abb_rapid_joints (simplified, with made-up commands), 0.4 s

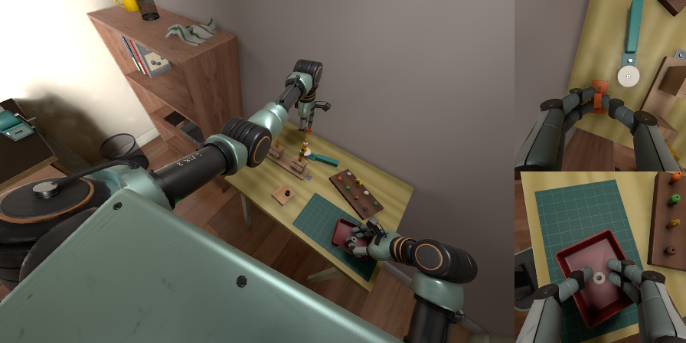R joints -12 10 130 32 -98 37, 390 -172 31, 27 39 -88, 91 -41 9, 20, tips 0 -19 145, 12 18 146, -12 18 147. L joints 63 -9 37 4 -91 9, 712 114 102, 13 -15 -98, -99 -4 -12, 6, tips 0 9 145, 12 -14 147, -12 -15 147. Torso joints 642. Base. Camera 117 32 631, 49 25 -83, 45 -89 0
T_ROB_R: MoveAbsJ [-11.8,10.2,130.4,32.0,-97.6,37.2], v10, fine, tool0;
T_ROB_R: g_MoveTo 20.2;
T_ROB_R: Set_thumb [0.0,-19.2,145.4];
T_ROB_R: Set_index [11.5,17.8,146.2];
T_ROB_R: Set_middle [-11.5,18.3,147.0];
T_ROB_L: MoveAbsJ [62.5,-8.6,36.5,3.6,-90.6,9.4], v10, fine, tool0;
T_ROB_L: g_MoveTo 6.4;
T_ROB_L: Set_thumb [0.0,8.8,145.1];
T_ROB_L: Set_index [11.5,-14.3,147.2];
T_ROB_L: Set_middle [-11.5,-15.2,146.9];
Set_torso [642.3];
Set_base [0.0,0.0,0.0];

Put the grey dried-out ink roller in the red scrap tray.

T_ROB_R: MoveAbsJ [-8.4,15.1,133.2,42.1,-98.3,33.9], v150, fine, tool0;
T_ROB_R: g_MoveTo 26.7;
T_ROB_R: Set_thumb [0.0,-22.2,145.4];
T_ROB_R: Set_index [11.5,21.8,146.2];
T_ROB_R: Set_middle [-11.5,21.3,146.0];
T_ROB_L: MoveAbsJ [62.6,-8.5,36.5,3.7,-90.6,9.3], v10, fine, tool0;
T_ROB_L: g_MoveTo 0.0;
T_ROB_L: Set_thumb [0.0,-11.3,134.1];
T_ROB_L: Set_index [11.5,5.6,138.5];
T_ROB_L: Set_middle [-11.5,5.7,137.0];
